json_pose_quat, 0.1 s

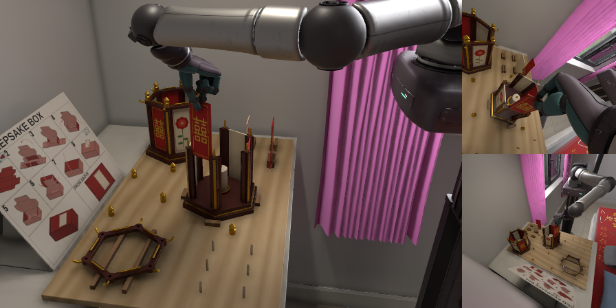R 580 -6 320, -4 -4 -100, -59 -81 6, 0, tips 15 40 124, 16 54 126, 6 45 65, -10 42 58, -21 40 53. Base. Camera 382 906 696, 12 -87 -48, -99 -13 0
{"arm": {"position": [0.580, -0.006, 0.320], "rotation": [0.026, 0.951, -0.308, -0.011], "gripper": 0.000, "thumb": [0.015, 0.040, 0.124], "index": [0.016, 0.054, 0.126], "middle": [0.006, 0.045, 0.065], "ring": [-0.010, 0.042, 0.058], "little": [-0.021, 0.040, 0.053]}, "base": [0.000, 0.000, 0.000]}

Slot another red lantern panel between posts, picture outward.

{"arm": {"position": [0.580, -0.006, 0.313], "thumb": [0.017, 0.049, 0.122], "index": [0.018, 0.045, 0.123], "ring": [-0.010, 0.042, 0.057]}}
